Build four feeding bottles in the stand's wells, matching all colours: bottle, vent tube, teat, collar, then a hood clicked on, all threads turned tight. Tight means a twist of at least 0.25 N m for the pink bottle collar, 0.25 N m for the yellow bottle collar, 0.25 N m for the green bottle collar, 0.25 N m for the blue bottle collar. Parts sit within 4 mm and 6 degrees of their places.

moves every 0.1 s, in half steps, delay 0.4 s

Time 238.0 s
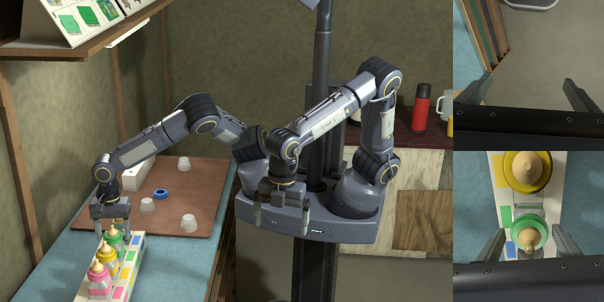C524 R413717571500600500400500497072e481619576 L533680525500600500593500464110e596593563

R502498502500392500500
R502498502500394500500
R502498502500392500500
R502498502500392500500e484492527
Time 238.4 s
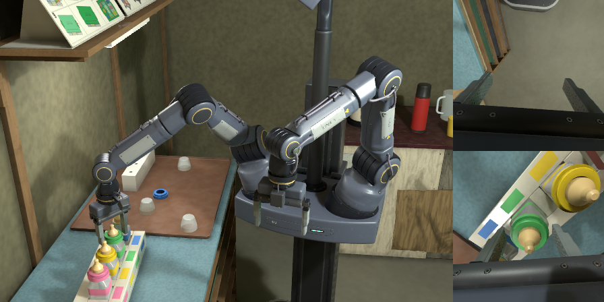C524 R413716571500600500431500427072e477614583 L533680525500600500593500464110e596592563

R502498502500392500500
R504498499500392500500
R502496500500394500500
R502498502500392500500
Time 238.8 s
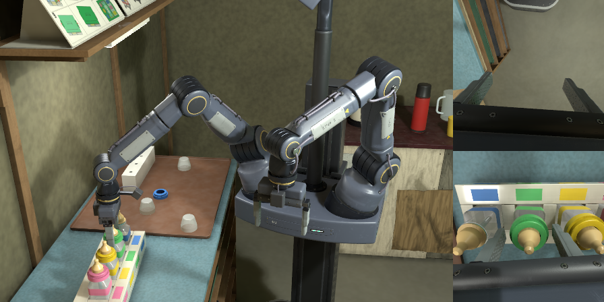C524 R413717571500600500515500401072e473611590 L533680525500600500593500464110e596593563

R502498502500392500500
R504498501500392500500
R502496500500394500500e487500520
R502498502500396502500
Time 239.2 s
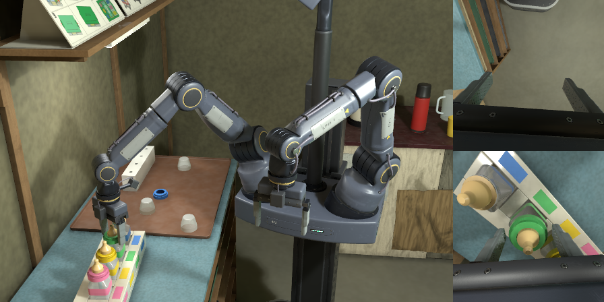C524 R413717571500600500581500442072e470610597 L533680525500600500593500464110e596593563

R502498502500392500500
R502498502500392500500
R502498502500394500500
R504498501500396500500
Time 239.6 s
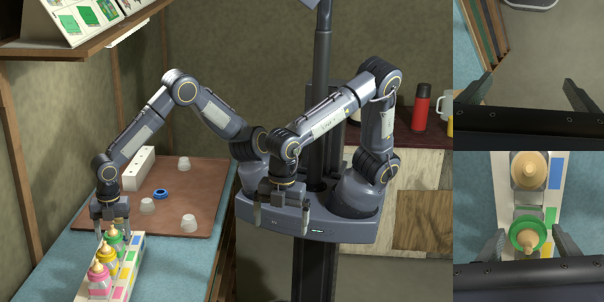C524 R413716571500600500598500518072e466609603 L533680525500600500593500464110e596593563

R502498500500396500500
R502498502500414500500
R502498502500434500500
R502496500500464500500
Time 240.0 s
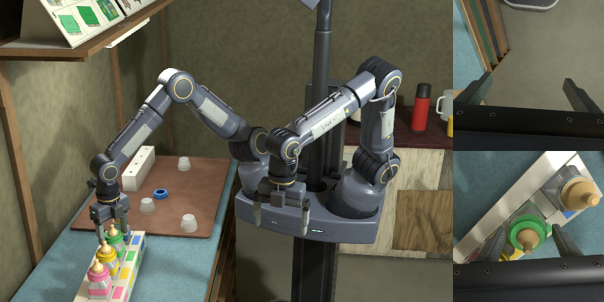C524 R413717571500600500556500583072e463609608 L533680525500600500593500464110e596593563

R502496500
hold
hold
R502498502498500502474
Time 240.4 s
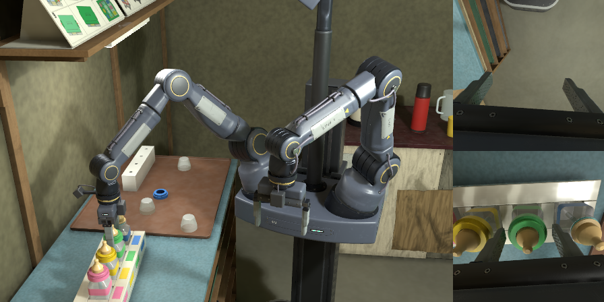C524 R413717571500600500494500600072e460610612 L533680525500600500593500464110e596593563

hold
R502498502500500500500
hold
hold
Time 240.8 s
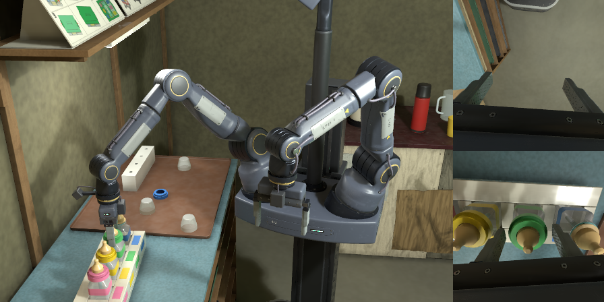C524 R413716571500600500489500599072e460610612 L533680525500600500593500464110e596593563

hold
R502498502500504500500
R502498502500524500500e506500487
R502498502500548500500
R504500501500574500500
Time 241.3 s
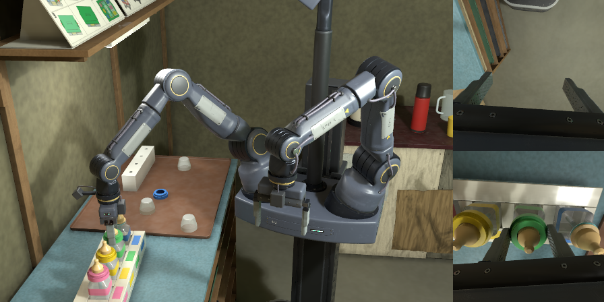C524 R413716571500600500489500599056e460610613 L533680525500600500593500464110e596593563

R504500501500594500500
R502500502500602500500
R502500502500606500500
R502500502500606500500
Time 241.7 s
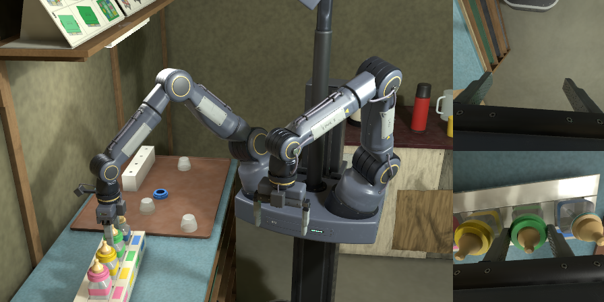C524 R413716571500600500514500599056e461610611 L533680525500600500593500464110e596593563

R502500502500604500500
R502500502500602500500
R502500502502604500500e519502465
R503500504502604500500
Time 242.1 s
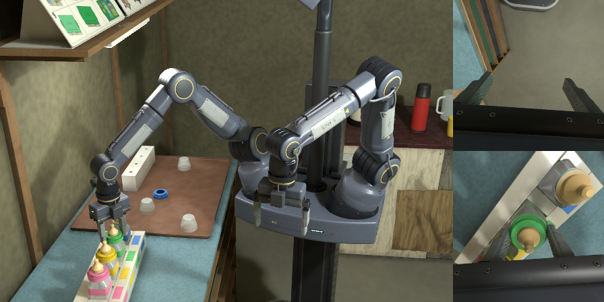C524 R413717570500600500572500570056e463609607 L533680525500600500593500464110e596593563

R503498504502606502500
R503498504502604502500
R503500504502604500500
R503498504500606500500
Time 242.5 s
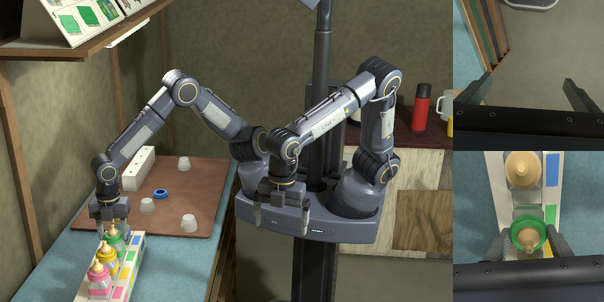C524 R413717570500600500599500490056e467609601 L533680525500600500593500464110e596593563

R503498504502602500500
R503498504502604500500e520514461
R503498504502606500500
R502498502502604502500
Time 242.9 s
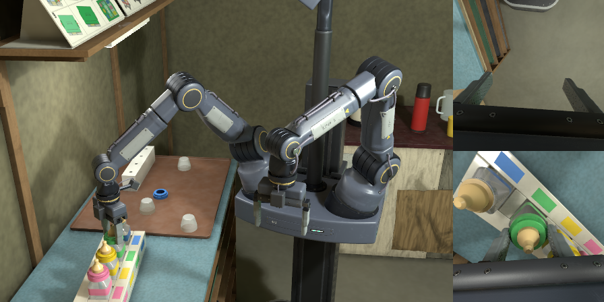C524 R413717570500600499564500423056e470610595 L533680525500600500593500464110e596593563

R502498502502602502500
R502498502500604500500
R503498504500602500500
R505498503502586500500e517520467
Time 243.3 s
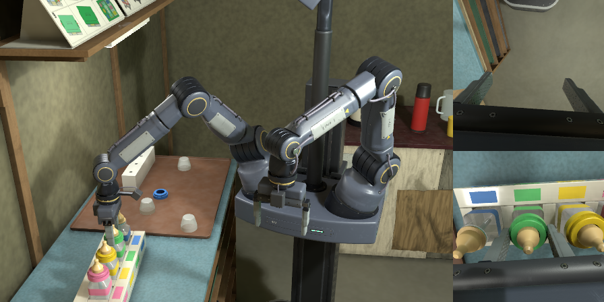C524 R413717571500600499491499400056e474612589 L533680525500600500593500464110e596593563

R504500501502564500500
R502498502502546500500
R502498502500534500500
R502498502500528500500
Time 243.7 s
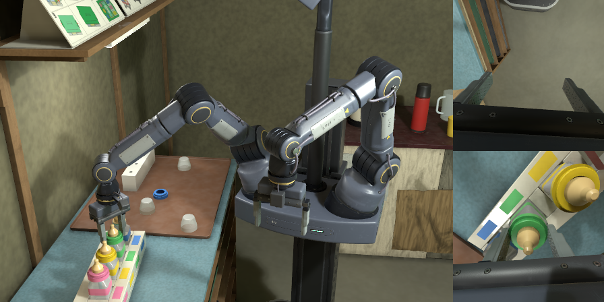C524 R413717571500600499426499433056e477615583 L533680525500600500593500464110e596593563

R504498501500528500500
R504498501502528500500
R504498501502528500500
R502498502500528500500
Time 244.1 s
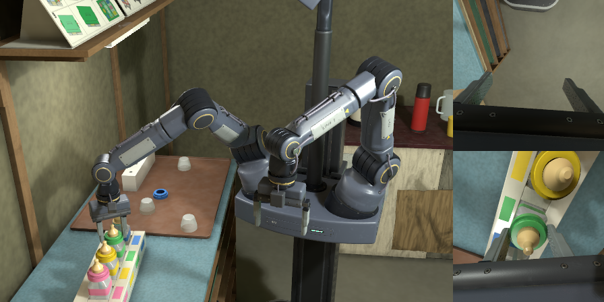C524 R413717571500600499408499461056e479617579 L533680525500600500593500464110e596593563

R505498503500528500500
R505498503502528498500
R502498502500498500500
hold
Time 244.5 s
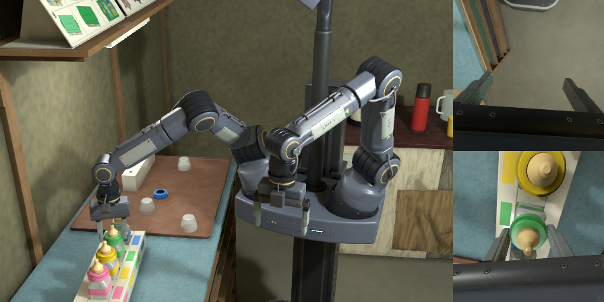C524 R413717570499600500402499480056e480618577 L533680525500600500593500464110e596593563

hold
hold
hold
R502498500500498500516
